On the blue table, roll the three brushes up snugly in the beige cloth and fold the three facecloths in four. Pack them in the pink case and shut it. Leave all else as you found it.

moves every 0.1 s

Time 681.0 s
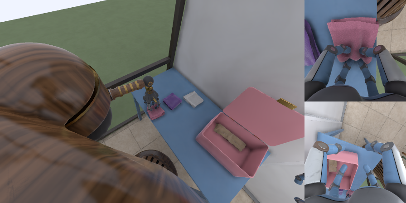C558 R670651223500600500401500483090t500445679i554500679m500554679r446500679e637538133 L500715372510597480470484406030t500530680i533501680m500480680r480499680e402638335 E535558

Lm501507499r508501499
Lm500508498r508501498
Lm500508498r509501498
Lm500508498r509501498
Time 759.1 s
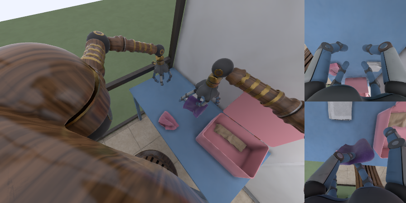C558 R577650342500600500493500400004t500487679i615500677m492511678r378500675e645588265 L524687423516597483513515598068t500544679i544500679m500456679r456500679e431574383 E535558

R508497489499485500500
R508497489499484500500
R507498490500484500500
R507498489500485501500
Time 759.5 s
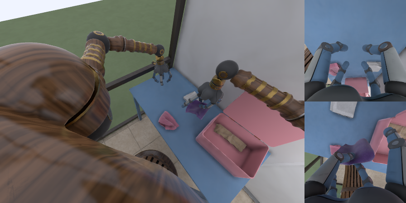C558 R580649338500600500517500401004t500487679i615500677m492511678r378500675e649586261 L524687423516597483513515598068t500544679i544500679m500456679r456500679e431574383 E535558

R507497489500485501500e505503490
R507497490500486500500
R504497493500491500500
hold
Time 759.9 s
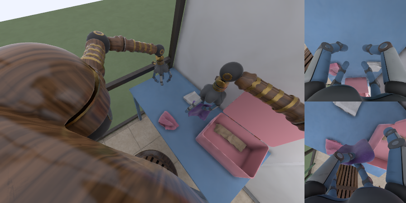C558 R582649335500600500534500406004t500487679i615500677m492511678r378500675e651585257 L524686423516597483513515598068t500544679i544500679m500456679r456500679e431574383 E535558

hold
hold
hold
hold
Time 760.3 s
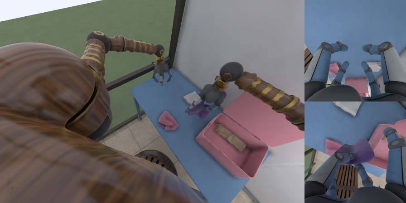C558 R582649335500600500533500406004t500487679i615500677m492511678r378500675e651585257 L524687423516597483513515598068t500544679i544500679m500456679r456500679e431574383 E535558

hold
hold
hold
hold
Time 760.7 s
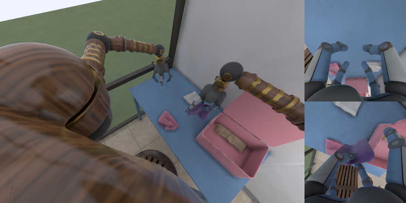C558 R582649335500600500533500406004t500487679i615500677m492511678r378500675e651585257 L524686423516597483513515598068t500544679i544500679m500456679r456500679e431574383 E535558

hold
hold
hold
hold
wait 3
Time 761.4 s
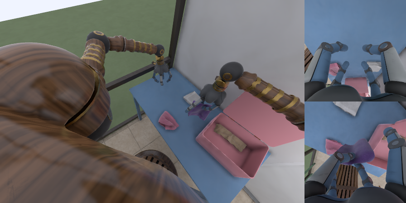C558 R582649335500600500533500406004t500487679i615500677m492511678r378500675e651585257 L524686423516597483513515598068t500544679i544500679m500456679r456500679e431574383 E535558

R504498494501493500500
R507497490501487500500
R509496488500486500500
R508496487500486500500
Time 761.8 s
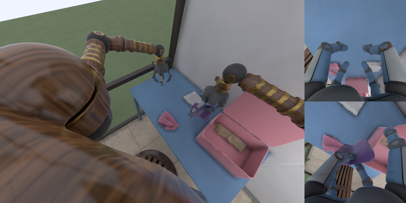C558 R585648333500600500547500412004t500487679i615500677m492511678r378500675e653584254 L524686423516597483513515598068t500544679i544500679m500456679r456500679e431574383 E535558

R508496487500485500500
R508496488499485500500
R508496489499486500500
R508496488500486500500
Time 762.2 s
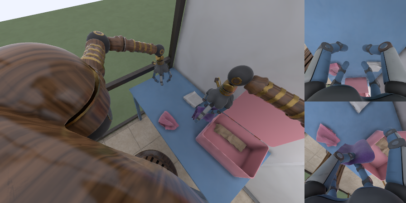C558 R588647328500600500566500425004t500487679i615500677m491511678r378500675e656581249 L524686423516597483513515598068t500544679i544500679m500456679r456500679e431574383 E535558

R508496488500486500500
R508496488500486500500
R508497488500486501500
R510498487500486501500
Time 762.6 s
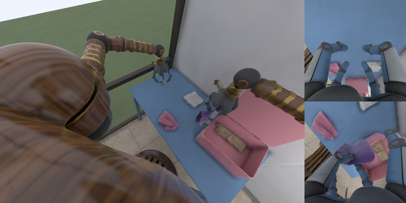C558 R591646324500600500579500439004t500487679i615500677m491511678r378500675e659579243 L524686423516597483513515598068t500544679i544500679m500456679r456500679e431574383 E535558

R511498487500486501500e505503484
R510498486499486501500
R510499486499486501500
R510499487500486501500
